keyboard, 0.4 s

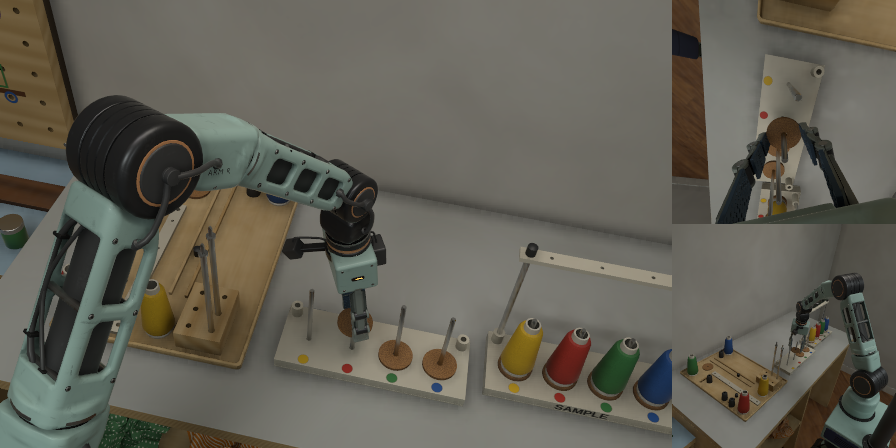R 88 912 681, 13 99 2, -23 1 97, 53. Base. Camera 1028, 4 72 69, 100 -6 0

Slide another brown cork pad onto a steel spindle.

> f51 x4
